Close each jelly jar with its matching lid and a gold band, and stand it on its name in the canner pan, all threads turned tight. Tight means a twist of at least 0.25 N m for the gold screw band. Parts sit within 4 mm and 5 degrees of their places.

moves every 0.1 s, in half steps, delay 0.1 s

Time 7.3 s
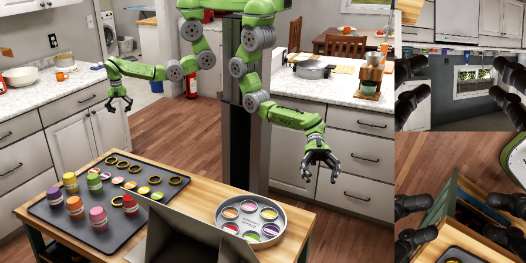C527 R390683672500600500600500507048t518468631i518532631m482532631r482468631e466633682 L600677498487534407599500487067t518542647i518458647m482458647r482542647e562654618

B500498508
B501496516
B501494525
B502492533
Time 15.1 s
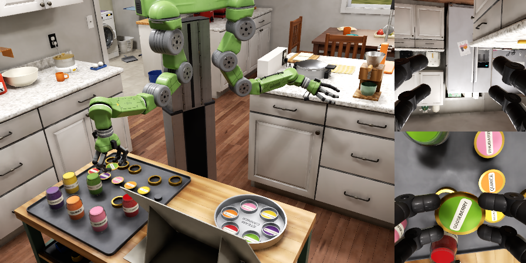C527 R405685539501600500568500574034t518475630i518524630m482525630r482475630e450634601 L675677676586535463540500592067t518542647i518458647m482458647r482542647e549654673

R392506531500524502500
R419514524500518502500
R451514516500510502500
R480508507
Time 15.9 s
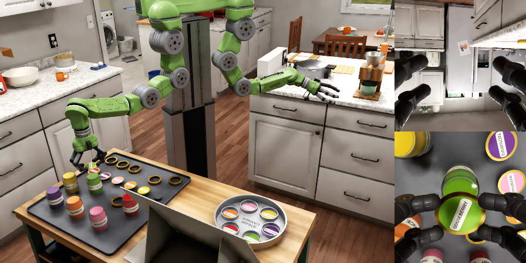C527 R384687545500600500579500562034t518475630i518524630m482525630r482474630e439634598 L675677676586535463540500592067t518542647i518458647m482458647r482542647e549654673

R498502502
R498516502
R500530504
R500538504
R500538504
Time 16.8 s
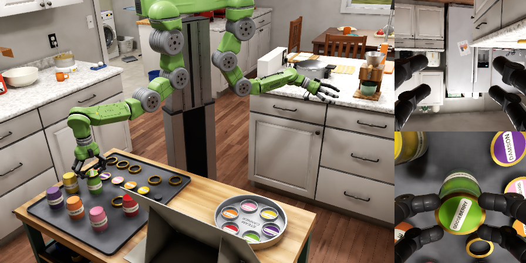C527 R383697546500600500578500562034t518475630i518524630m482525630r482474630e440638598 L675677676586535463540500592067t518542647i518458647m482458647r482542647e549654673

hold
hold
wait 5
R502500500t500501500i500499500m500498499r500502499
Rt500500499i500499500m500499500r500501500
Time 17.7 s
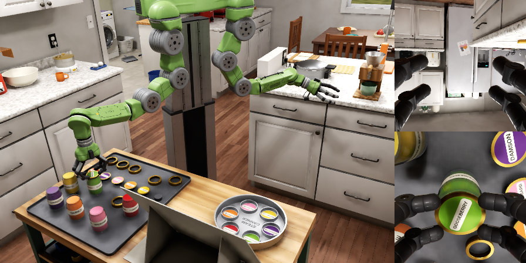C527 R384698546500600500578500562034t518475630i518524630m482525630r482474630e440639598 L675677676586535463540500592067t518542647i518458647m482458647r482542647e549654673

Rt500499500i500501500m500501500r500499500
Rt500498500i500502500m500502500r500498500
Rt500497500i500503500m500503500r500497500
Rt500496500i500504500m500504500r500496500
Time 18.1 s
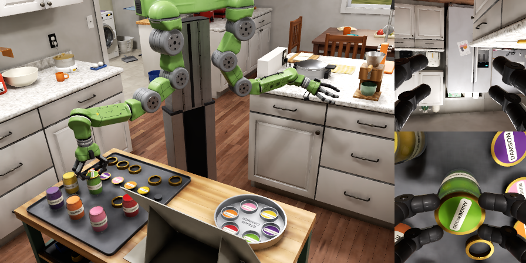C527 R384698546500600500578500562036t518473630i518526630m482526631r482473630e440639598 L675677676586535463540500592067t518542647i518458647m482458647r482542647e549654673

Rt500495500i500506500m500505500r500495500
R500498502
hold
hold
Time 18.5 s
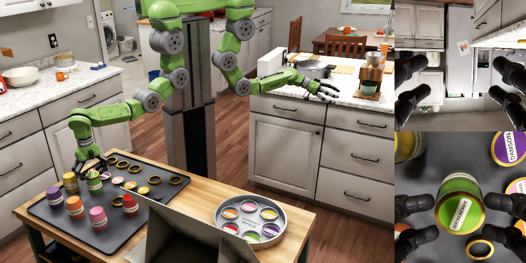C527 R384698546500600500578500562047t518468630i518531630m482531631r482469630e440639598 L675677676586535463540500592067t518542647i518458647m482458647r482542647e549654673

R506492500500498500500
R514478499500494500500
R538474500500480500500
R570482499500460500500
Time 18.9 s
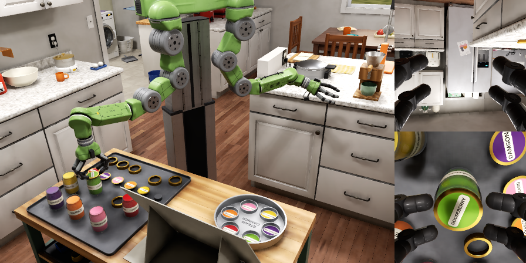C527 R386695545500600500577500564048t518468630i518532630m482532631r482468630e442638599 L675677676586534463540500592067t518542647i518458647m482458647r482542647e549654673

R585494518502446500500
R576498548500440500500
R555516569500440498500
R533546568500440498500
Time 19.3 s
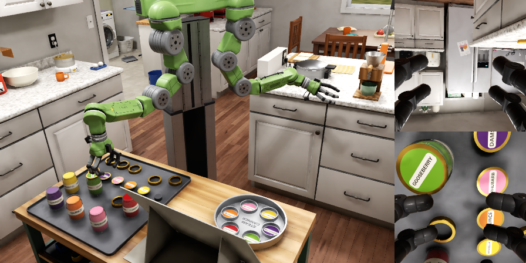C527 R399694549499600500552501585048t518468630i518532630m482532631r482468630e451638606 L675677676586535463540500592067t518542647i518458647m482458647r482542647e549654673

R516564547502450498500
R505564522502464500500
R500546506500480500500
hold
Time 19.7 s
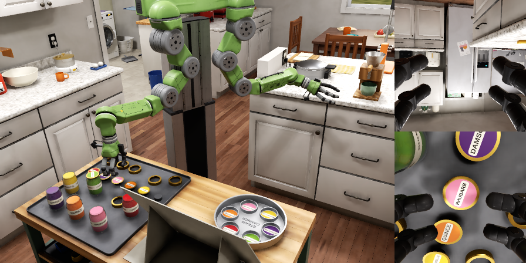C527 R404704559500600500519500598048t518468630i518532630m482532631r482468630e458641614 L675677677586535463540500592067t518542647i518458647m482458647r482542647e549654673

hold
hold
hold
R500514502
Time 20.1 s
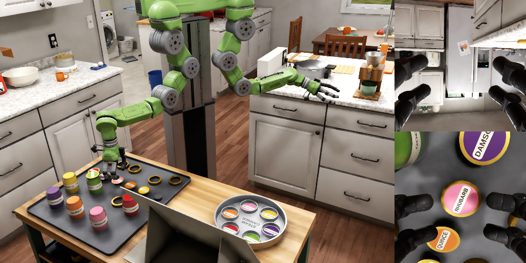C527 R404707559500600500516500599048t518468630i518532630m482532631r482468630e458642614 L675677676586535463540500592067t518542647i518458647m482458647r482542647e549654673

R502528500
R502536500
R500534500
R500526500500500500500
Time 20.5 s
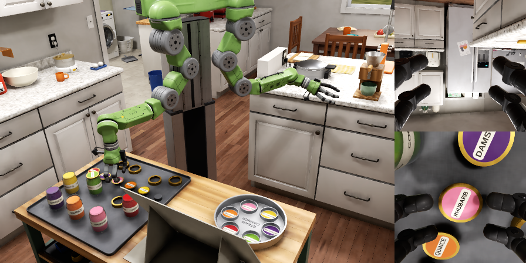C527 R405712559500600500516500599048t518468630i518532630m482532631r482468630e458644614 L675677677586535463540500592067t518542647i518458647m482458647r482542647e549654673

R500516500
hold
R500502502
hold
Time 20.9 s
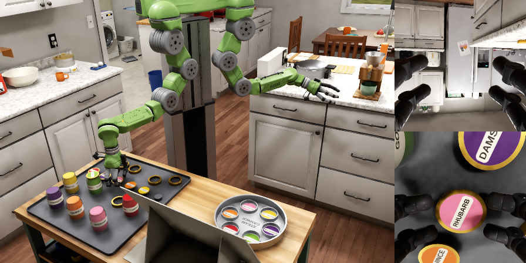C527 R405715559500600500516500599048t518468630i518532630m482532631r482468630e457645614 L675677676586535463540500592067t518542647i518458647m482458647r482542647e549654673

hold
Rt500502500i500497500m500497500r500503500
Rt500508500i500492500m500495500r500508500
Rt500510500i500490500m500495500r500505500
Rt500506500i500496500m500495500r500505500
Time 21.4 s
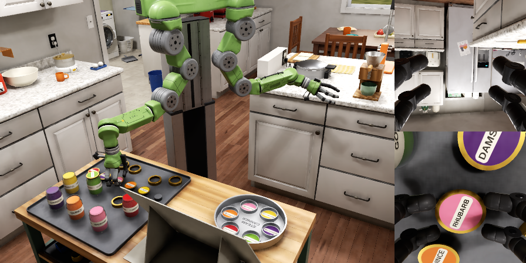C527 R405715559500600500516500599036t518474630i518526630m482528631r482473630e458645614 L675677676586535463540500592067t518542647i518458647m482458647r482542647e549654673

Ri500496500m500495500r500505500
Rt500498500i500498499m500496499r500503499
Rt500500499i500496499m500495498r500505498
Rt500499499i500498499m500496498r500504498
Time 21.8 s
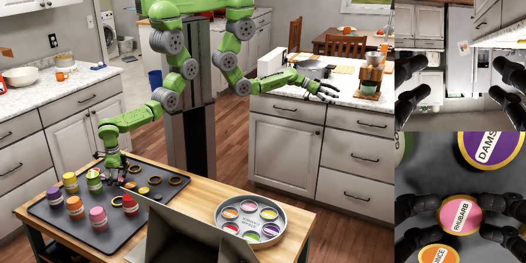C527 R405715559500600500516500599033t518475630i518523630m482527631r482474631e458645614 L675677677586535463540500592067t518542647i518458647m482458647r482542647e549654673

Ri500498499m500496498
hold
R500496500e500490500 Le500502500
R500472500i500499500
